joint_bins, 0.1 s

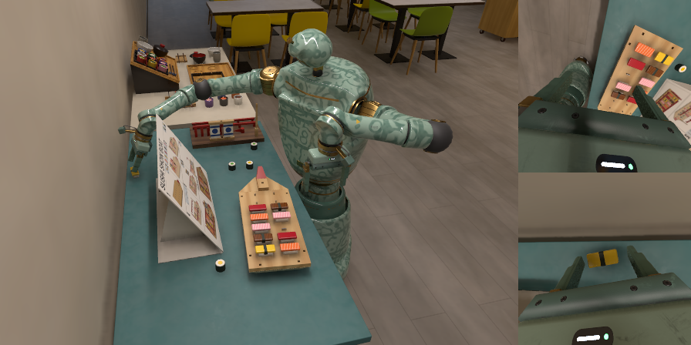R joints 85 55 -80 64 -131 69 15, 668 -498 815, 42 -16 -89, -34 -94 1, 78. L joints 139 64 -109 116 149 -117 150, 439 304 1021, -1 0 -100, 86 -50 0, 110. Torso joints 227. Base. Camera 1248 824 1713, -58 -58 -57, -71 70 1

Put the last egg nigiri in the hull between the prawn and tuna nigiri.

128 128 128 128 128 128 128 180 128 128 128 128 128 128 128 255 128 128 128 128
